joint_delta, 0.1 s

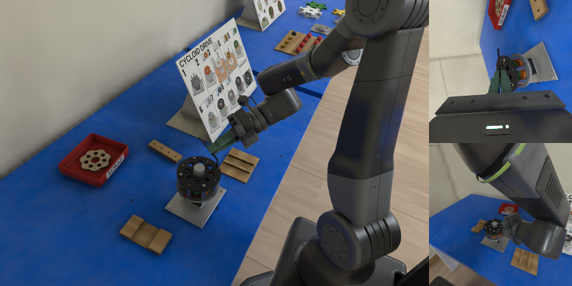R joints 40 28 105 67 72 -44, 433 -89 163, 54 69 -48, -23 -42 -87, 3. Torso joints 414. Base. Camera 220 444 736, 27 -67 -69, -89 -45 9

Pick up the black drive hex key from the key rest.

R480528457459555488497 B500500500
